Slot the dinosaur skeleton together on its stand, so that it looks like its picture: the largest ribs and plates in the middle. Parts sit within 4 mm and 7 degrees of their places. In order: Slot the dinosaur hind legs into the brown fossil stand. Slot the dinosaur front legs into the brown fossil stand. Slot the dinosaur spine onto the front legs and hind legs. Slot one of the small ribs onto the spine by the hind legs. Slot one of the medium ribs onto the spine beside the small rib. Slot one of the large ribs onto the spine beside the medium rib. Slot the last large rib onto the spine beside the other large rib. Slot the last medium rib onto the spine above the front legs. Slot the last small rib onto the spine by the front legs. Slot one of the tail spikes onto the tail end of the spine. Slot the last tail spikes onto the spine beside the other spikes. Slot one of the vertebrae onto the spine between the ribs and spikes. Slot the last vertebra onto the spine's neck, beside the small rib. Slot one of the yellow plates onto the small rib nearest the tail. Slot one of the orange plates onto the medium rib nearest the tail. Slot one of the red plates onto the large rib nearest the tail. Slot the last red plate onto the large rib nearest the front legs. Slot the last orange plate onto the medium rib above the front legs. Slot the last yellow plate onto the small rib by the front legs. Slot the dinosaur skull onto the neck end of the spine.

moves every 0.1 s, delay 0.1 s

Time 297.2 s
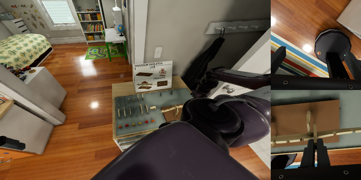C548 R620654354500600500598500518004e613546290 L390595255500600500576500564110e392514182 E460548

R500505498
R500505499
R500506499
R500505498
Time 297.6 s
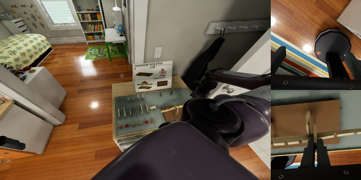C548 R620657354500600500598500518004e613547292 L390595255500600500576500564110e392514182 E460548

R500503499
hold
R500500498
hold
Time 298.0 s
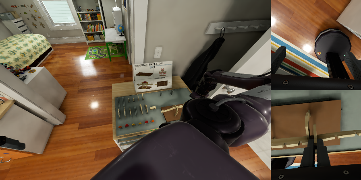C548 R620659354500600500598500518004e613547292 L390595255500600500576500564110e392514182 E460548

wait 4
R500499498
hold
hold
R500499498500500500511
hold
hold
hold
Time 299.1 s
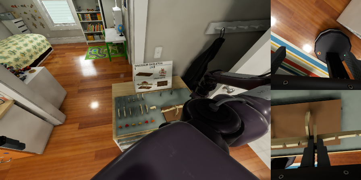C548 R620659354500600500598500518004e613547292 L390595255500600500576500564110e392514182 E460548

hold
hold
R500497499
R500490499
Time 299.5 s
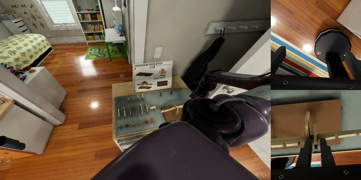C548 R620658354500600500598500518015e613547292 L390595255500600500576500564110e392514182 E460548

R498482498500500500505
R492481499
R483486499
R469494500
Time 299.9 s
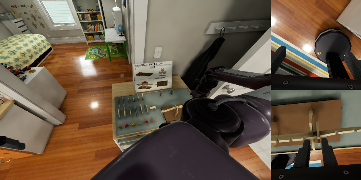C548 R616652354500600500598500518020e613545289 L389595255500600500576500564110e392514182 E460548

R457500501e500505502
R450504501e498509509
R448505501
R448506501
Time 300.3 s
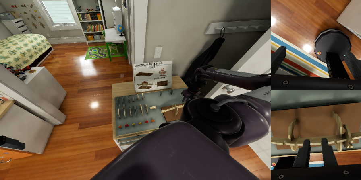C548 R598653355500600500598500518020e613547290 L390595255500600500576500564110e392515182 E460548

R448506500
R448505500
R448505500
R448506501
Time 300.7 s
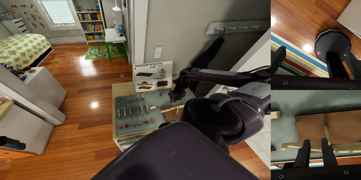C548 R573656355500600500598500518020e609550302 L390595255500600500576500564110e392514182 E460548

R448506501
R448506500
R448505500
R449505500
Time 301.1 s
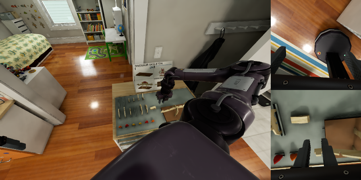C548 R552659356500600500598500518020e603552313 L390595255500600500576500564110e392514181 E460548

R449506501
R453511501
R461515500
R477518499
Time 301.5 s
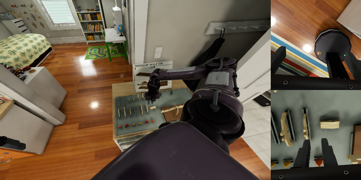C548 R531663357500600500598500518020e590556326 L390595255500600500576500564110e393514181 E460548

R490516499501499501500
R499509498
R501502499
hold
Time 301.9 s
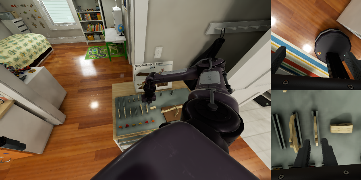C548 R527669357500600500598500519020e584559330 L390595255500600500576500564110e393514181 E460548

hold
hold
hold
R500499499
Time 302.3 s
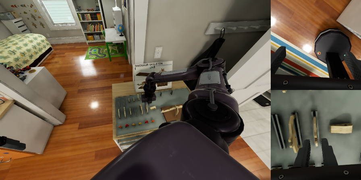C548 R527669357500600500598500519020e584559330 L390595255500600500576500564110e393514181 E460548

R500499499
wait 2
R500507499
R500515499499501500500
R501517499e489503507
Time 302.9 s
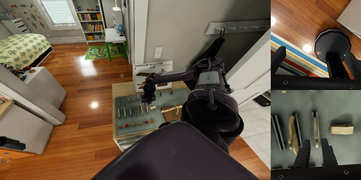C548 R527673357500600500598500518020e582561331 L390595255500600500576500564110e393514181 E460548

R500515500
R500508500501500500500
hold
hold
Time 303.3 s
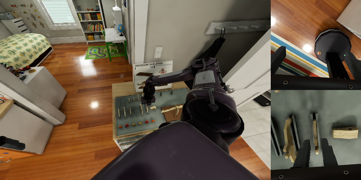C548 R527677357500600500598500518020e580561332 L390595255500600500577500564110e393514181 E460548

R501499499500500500480
R500499499
hold
hold
